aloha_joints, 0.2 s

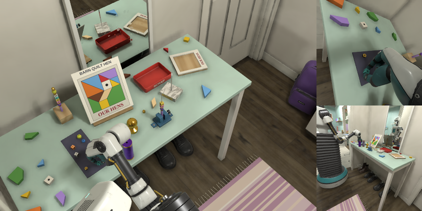R joints 21 4 105 30 -94 -36, 504 -174 822, 0 0 -100, 70 72 0, 2, tips 15 34 124, 16 58 126, 6 44 68, -9 40 60, -21 41 54. Torso joints 316. Base. Camera -173 28 2019, 49 -38 -78, -63 -78 -2
[0.370, 0.074, 1.837, 0.518, -1.648, -0.633, 0.02, 0.015, 0.034, 0.124, 0.016, 0.058, 0.126, 0.006, 0.044, 0.068, -0.009, 0.040, 0.060, -0.021, 0.041, 0.054, 0.316, 0.000, 0.000, 0.000]

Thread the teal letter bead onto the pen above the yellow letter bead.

[0.418, 0.111, 1.912, 0.546, -1.738, -0.538, 0.00, 0.017, 0.045, 0.121, 0.018, 0.046, 0.122, 0.006, 0.044, 0.065, -0.009, 0.040, 0.058, -0.021, 0.040, 0.052, 0.316, 0.000, 0.000, 0.000]
